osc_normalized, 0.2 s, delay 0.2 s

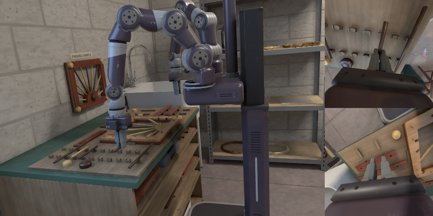R 285 -329 156, -1 1 -100, 29 96 1, 17. L 366 323 68, 1 1 -100, -100 6 -1, 8. Base. Camera -120 1217 435, 31 -92 -22, -95 -29 -10

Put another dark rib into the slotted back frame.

[0.002, -0.003, -0.002, 0.000, 0.000, 0.000, 0.63, 0.011, -0.343, 0.006, -0.006, 0.000, -0.212, 0.99, 0.000, 0.000, 0.000]
